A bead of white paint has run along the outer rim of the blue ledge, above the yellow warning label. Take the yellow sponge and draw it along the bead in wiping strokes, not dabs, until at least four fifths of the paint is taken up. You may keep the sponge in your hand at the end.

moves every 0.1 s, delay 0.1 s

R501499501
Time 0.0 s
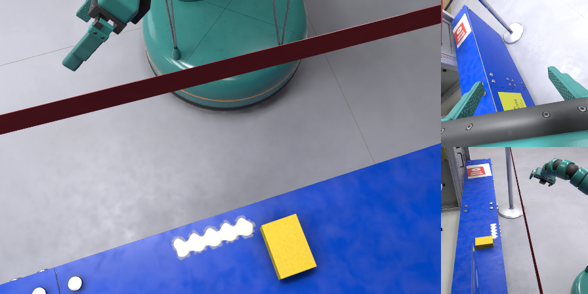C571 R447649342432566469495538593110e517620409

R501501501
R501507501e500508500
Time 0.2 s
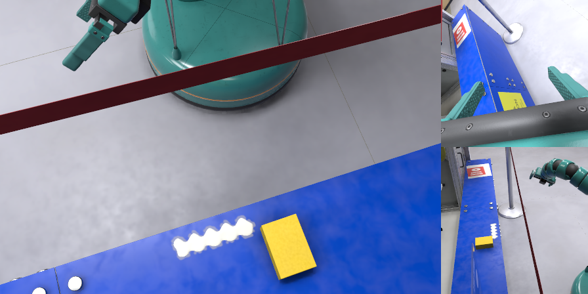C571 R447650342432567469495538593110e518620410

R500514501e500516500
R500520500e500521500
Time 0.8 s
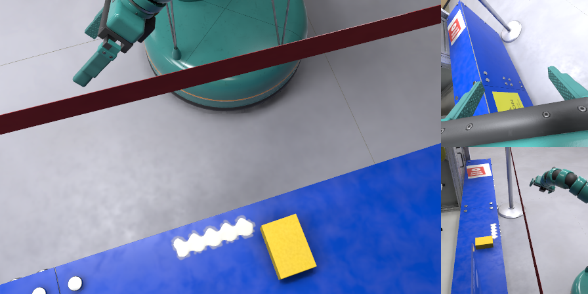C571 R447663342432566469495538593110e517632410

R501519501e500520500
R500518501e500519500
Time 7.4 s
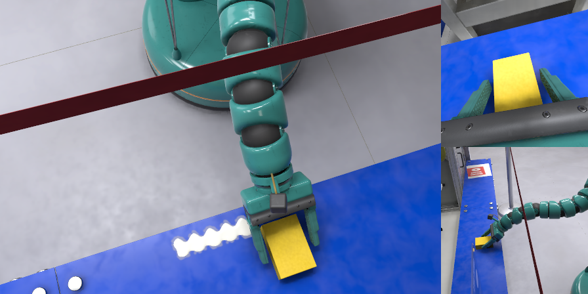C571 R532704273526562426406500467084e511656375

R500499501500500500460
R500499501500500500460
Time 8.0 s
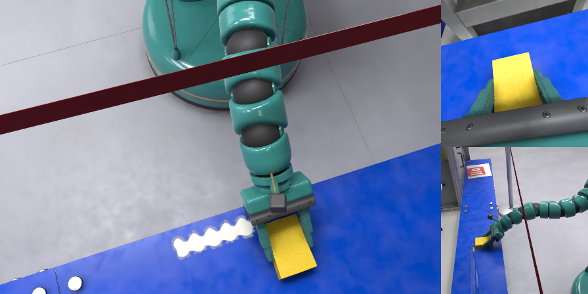C571 R532704273526562426406500467047e511656375

hold
hold
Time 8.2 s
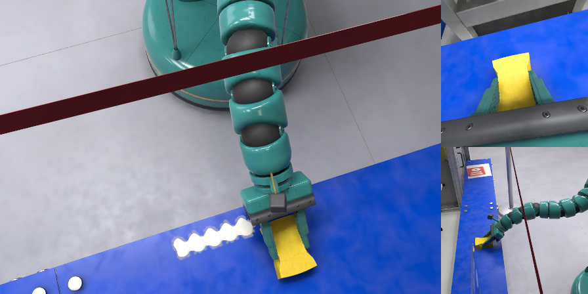C571 R532704273526563426406500467046e511656375

R500500500500500500496
hold
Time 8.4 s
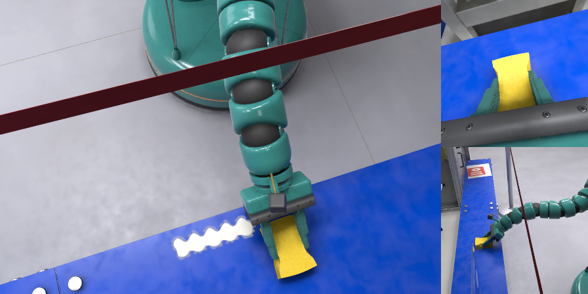C571 R532704273526563426406500467045e510656375

hold
R501499501
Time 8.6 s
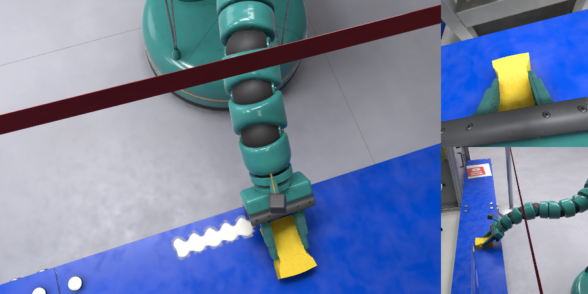C571 R532704273526563426406500467045e510656375

hold
hold
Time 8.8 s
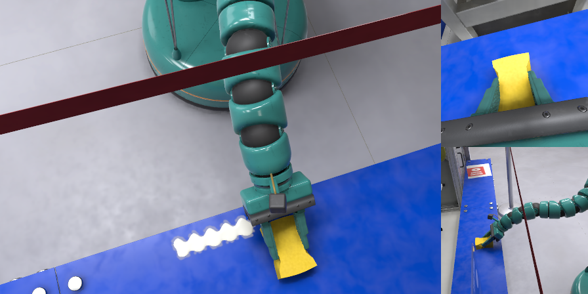C571 R532704273526563426406500467045e510656375

hold
R500492501499500500500
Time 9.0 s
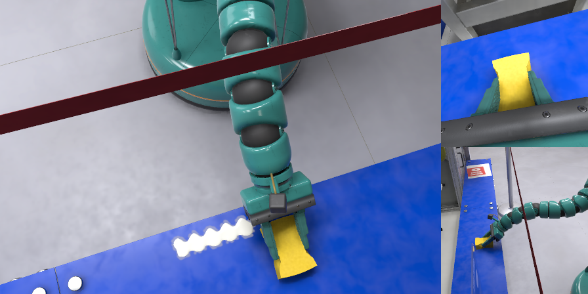C571 R532704273526563426406500467045e510656375

R500485503499499500500
R499479507498495500500
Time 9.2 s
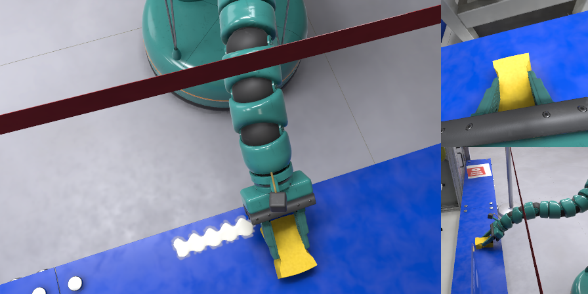C571 R532701273527562426406500466045e512655376

R498479513497491499500
R499487519497487499500
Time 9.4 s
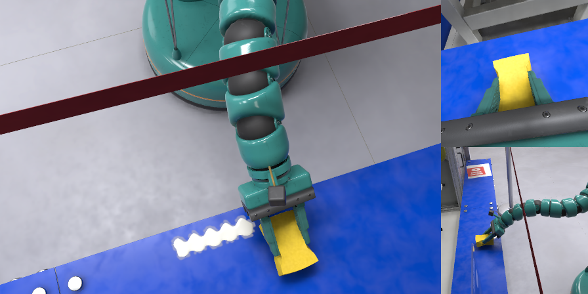C571 R532697276532560427408500460045e512654379

R498495522498485500500e494501509
R498501521500485501500e494498504
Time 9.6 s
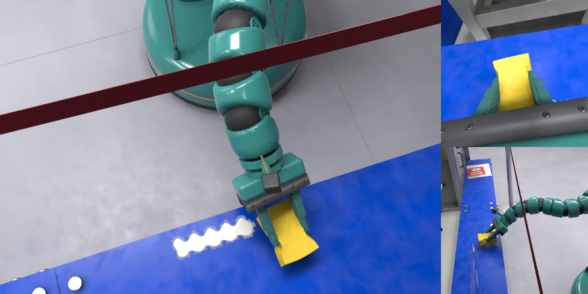C571 R531695280539559429413499451045e511654381

R499507520503487501500e494496500
R499512515503491501500e494499497
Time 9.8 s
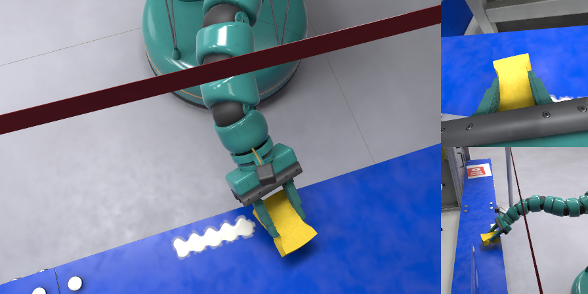C571 R530697284545560434418500443045e510653381

R499512509502494501500e495500497
R500508505501496501500
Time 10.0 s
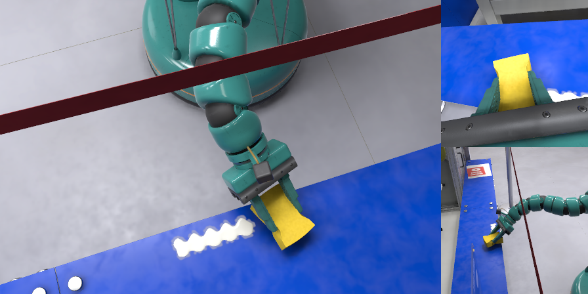C571 R530700286548561437421500439045e509653381

hold
hold
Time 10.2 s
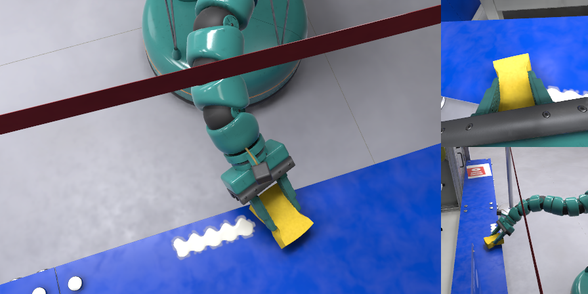C571 R530701286549562438422500438045e509653381

hold
R499505501501500500500
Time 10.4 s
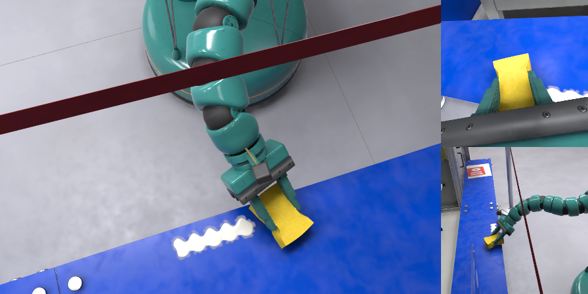C571 R530700286549562438422500438045e509653381

R497509500
R495510499
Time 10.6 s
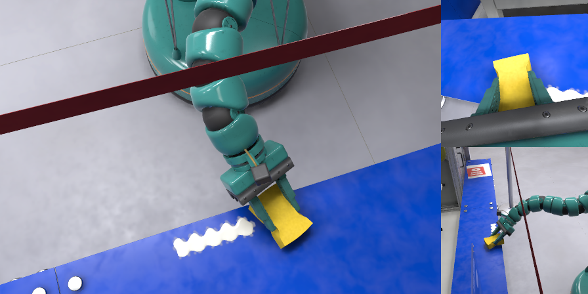C571 R529703286549563439422500438045e508654380

R492507499
R489504498
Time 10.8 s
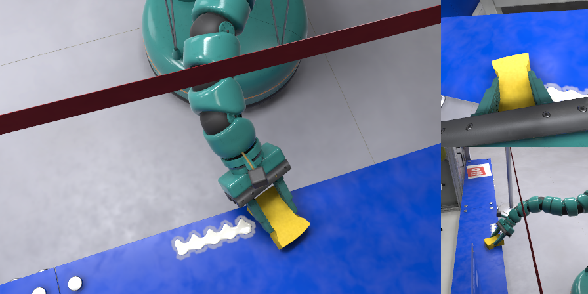C571 R528704286549562439422501438045e507655379

R486502496
R485501496
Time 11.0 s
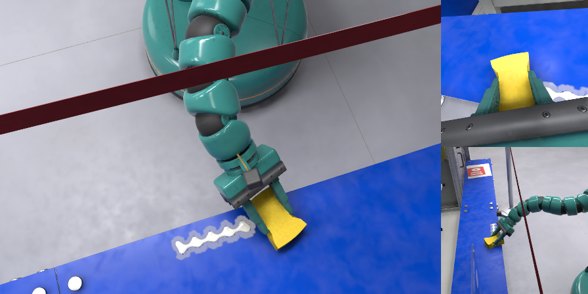C571 R526705285549562439422501438045e505654378

R485500496
R485501497
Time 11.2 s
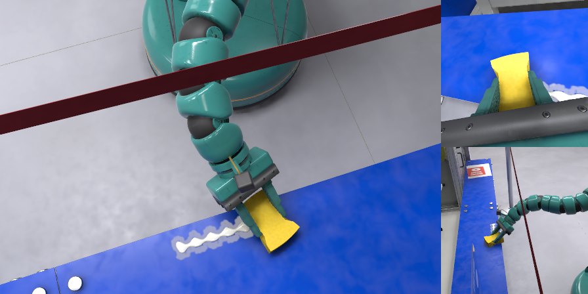C571 R523704284549562439422500438045e503654377

R485501497
R486501497
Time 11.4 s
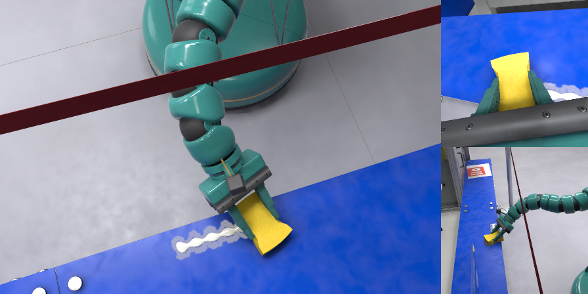C571 R519705283549562439422500438045e502654376

R486501497
R485501497
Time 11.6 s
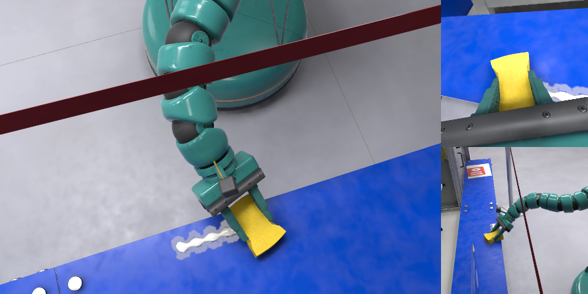C571 R517705282549562439422501438045e500654374

R485501496
R485500496
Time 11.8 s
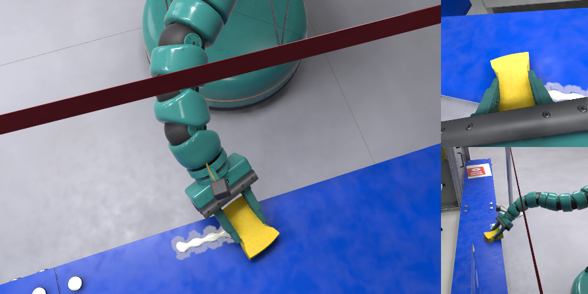C571 R514705281549562439422501438045e498653373

R484500496
R484500496
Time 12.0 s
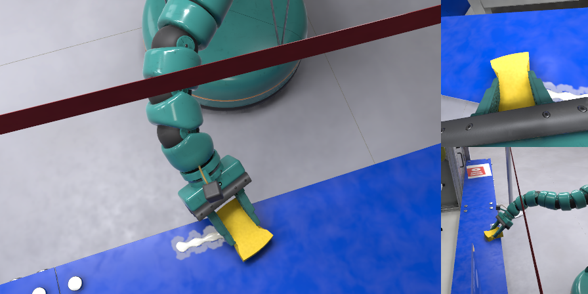C571 R511705280549562439422501438045e496653372

R484500496
R484500496
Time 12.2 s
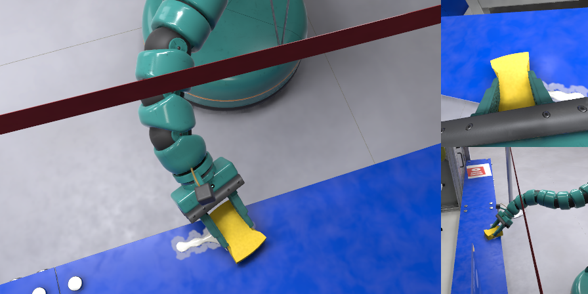C571 R508705279549562439422501438045e493653370

R485500496
R485500496
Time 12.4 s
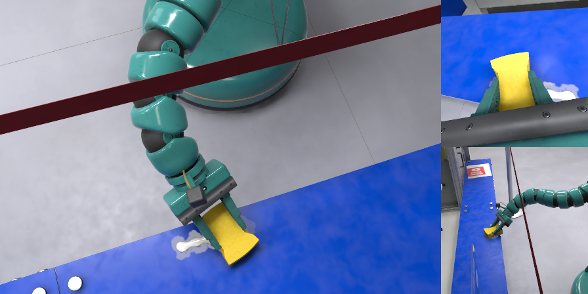C571 R505705278549562439422501438045e491653369

R485501496
R486501496
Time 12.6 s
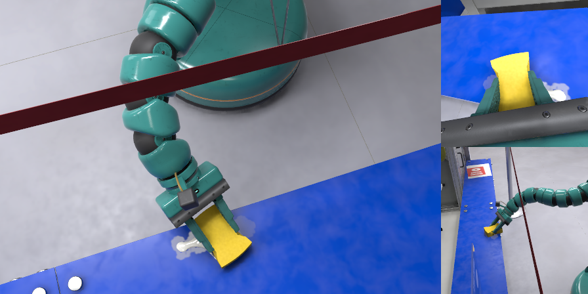C571 R502705277549562439422500438045e489652368

R485500496
R484500496
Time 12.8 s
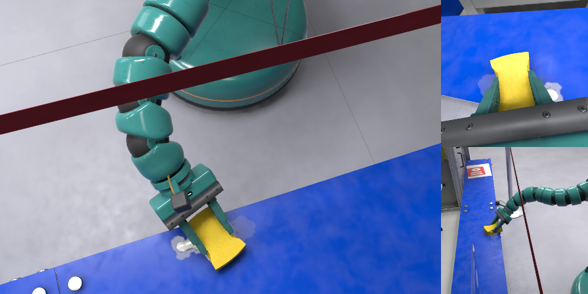C571 R499705276549562439422500438045e486652367

R485500497
R486501497
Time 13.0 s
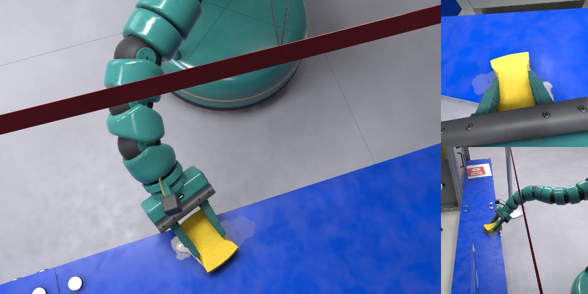C571 R496705275549562439422500438045e483652366

R486501497
R486501497
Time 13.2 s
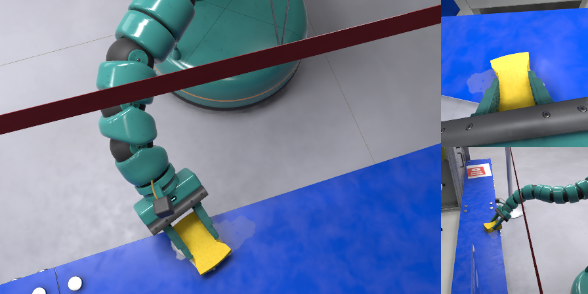C571 R493705274549562439422500438045e481652364

R486500497
R485500496
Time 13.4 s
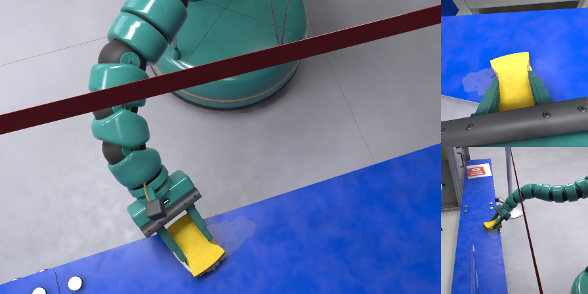C571 R490705273549562439422500438045e478651363

R485500496
R485501496
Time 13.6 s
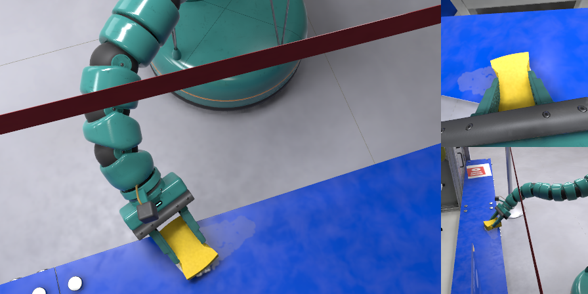C571 R487705272549562439422501438045e474651362

R485501496
R484500496
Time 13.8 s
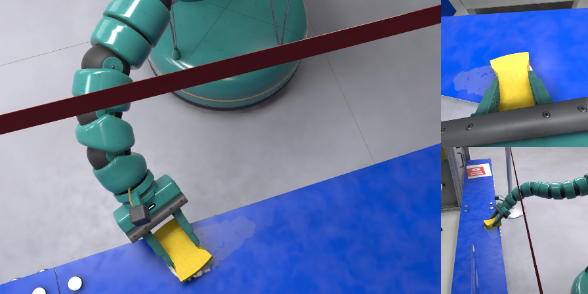C571 R484705271549562439422501438045e471651361

R485499497500501501500
R488494498
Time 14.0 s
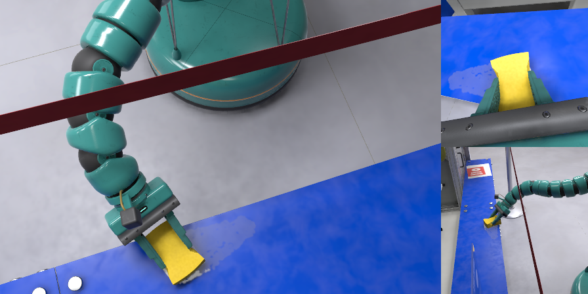C571 R481704270549562439422500438045e468650361

R489489496500503501500
R480487489500509500500
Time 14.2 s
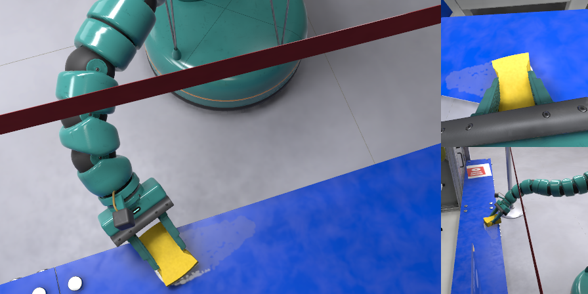C571 R479703269547563438421500439045e467649360

R469488483500514500500
R463494480500516500500
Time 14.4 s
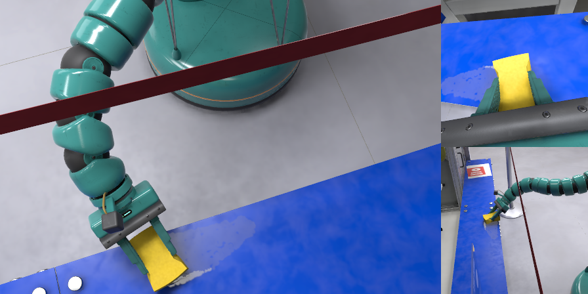C571 R474701267543563435416500445045e466648360

R464501480500516500500
R473507485499514500500
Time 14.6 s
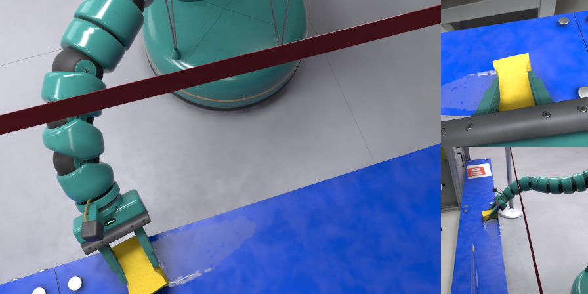C571 R464701261533563430409501458045e460648358

R488509492499511500500
R500508497499507501500
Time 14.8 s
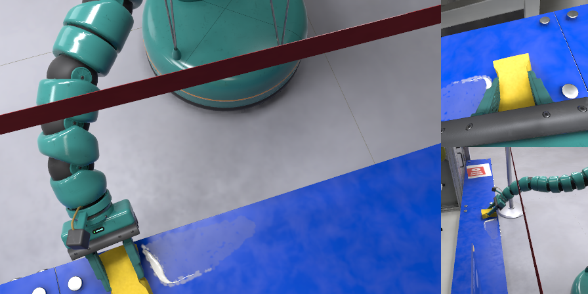C571 R461702259529563428407501464045e458648358

R510507502500504501500
R516504505500502500500
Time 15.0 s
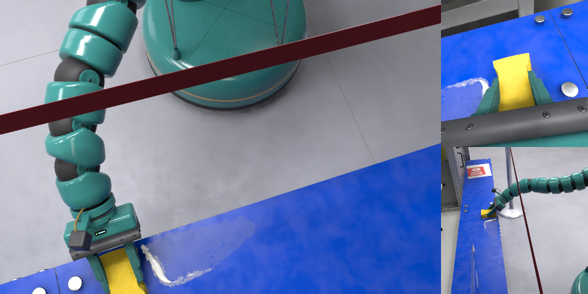C571 R463704259525563426405500468045e462650359

R520502507
R523501507
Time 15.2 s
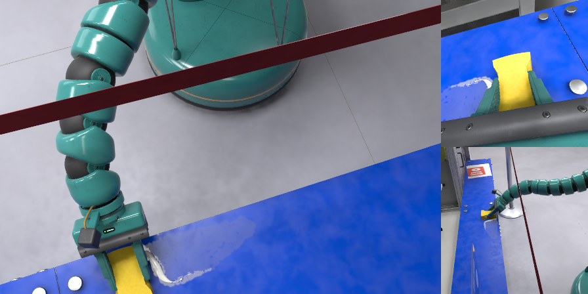C571 R466705260524562426405500469045e467650360

R524501507
R524501508
